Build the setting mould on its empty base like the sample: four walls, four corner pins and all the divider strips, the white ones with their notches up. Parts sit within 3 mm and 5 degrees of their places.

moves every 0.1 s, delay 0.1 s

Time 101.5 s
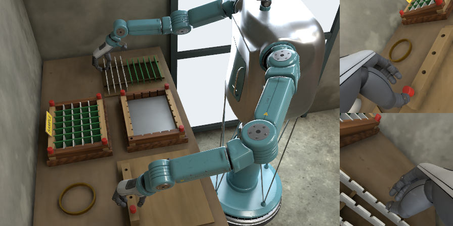C543 R422748596500600500403500478012t515533624i521560625m504560625e516696613 L472740404500600500598500479034t515478624i522429626m504429625e562672408

L499519500
L499520500
L500515501
L501509500
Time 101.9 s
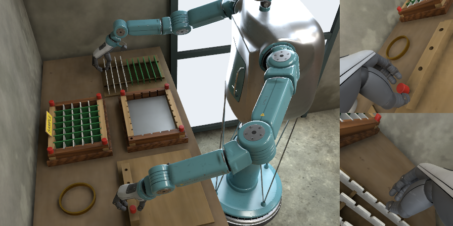C543 R422748596500600500402500478012t515533624i521560625m504560625e516696613 L472747404500600500598500479034t515478624i522429626m504429625e561674409

hold
hold
Lt500496500i499505499m500503500
Lt500494500i499507499m500505500
hold
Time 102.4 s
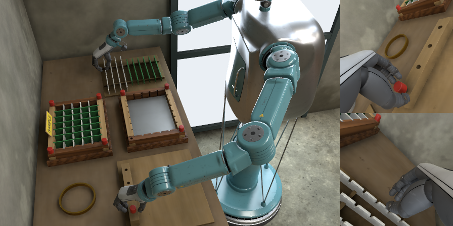C543 R422748596500600500402500478012t515533624i521560625m504560625e516696613 L472748404499600500598500479030t515476624i521431625m504431625e561675409

Lt500495500i500504500m500505500
Lt500496500i500504500m500505500
Lt500496500i500504500m500505500
Lt500496500i500504500m500505500
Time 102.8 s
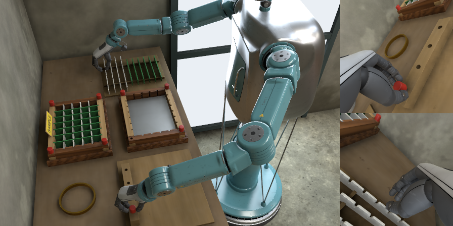C543 R422748596500600500403500478012t515533624i521560625m504560625e516696613 L472748404500600500598500479018t515470624i521437625m504437625e561675409

Lt499500500i500499500m500505500
Lt500501500m500503500
Lt500495498i500503499m500501499
Lt501489497i500506499
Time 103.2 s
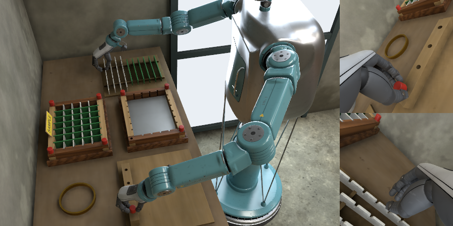C543 R422748596500600500403500478012t515533624i521560625m504560625e516696613 L472748404499600500598500479016t515471625i521438625m504441626e561675409

Lt500493498i500504499
L500498500t500494499m501502499
L500490500t500494499i500504499m501503499
L499479500t500493499i500505499
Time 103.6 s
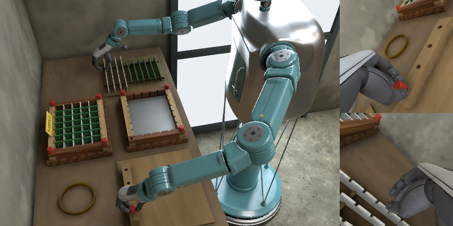C543 R422748596500600500403500478012t515533624i521560625m504560625e516696613 L472748404500600500598500479014t515468624i521439625m504439625e561675409

L499466502t501492498
L499459508
L498464523500501500500
L497475539500504500500
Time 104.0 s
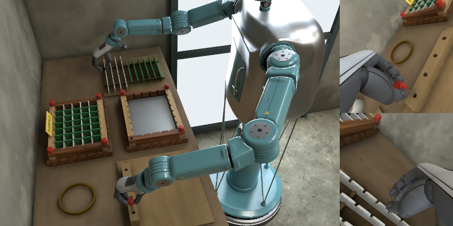C543 R422748596500600500403500478012t515533624i521560625m504560625e516696613 L471733406499600500598501479014t516468624i521439625m504439626e564668406

L496488549500507500500i499505498m500504498e494492502
L496496553500509499500t501491497i499506498
L495500554500510500500t501490497
L495502554501510500500
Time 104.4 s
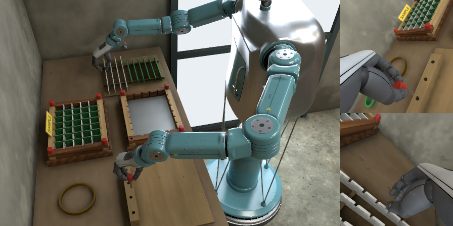C543 R421748596500600500402500478012t515533624i521560625m504560625e516695612 L470728424500600499596500471013t516468624i521439625m504440625e562666407

L495500554501510500500i500506498
L496500554500511499500e479499511
L496500554500511500500e479498512
L495500553501510500500
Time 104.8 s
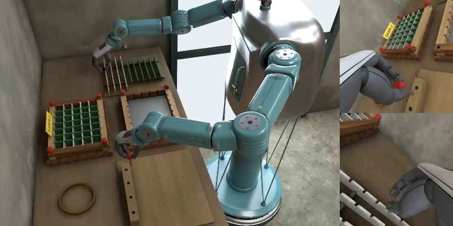C543 R422748596500600500403500478012t515533624i521560625m504560625e516696613 L467729450500600499589500455013t516468624i521439625m504440625e552666412

L495500553501510500500
L496500552500510500500
L496500548500507500500
L496502541500505500500e480500518
